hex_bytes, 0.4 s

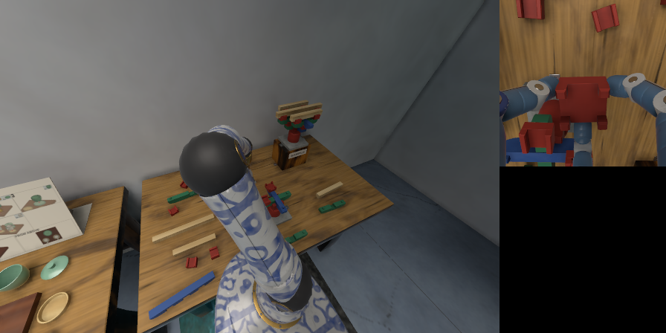R -34 605 449, -3 100 0, 7 0 100, 44, tips 0 -31 146, 27 15 146, -24 14 146. Base. Head -24 45. Camera 803, 0 70 71, 100 0 0

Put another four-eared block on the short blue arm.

2876FB7AF7FA80E826CCA800800800800800800800800800800800800800800
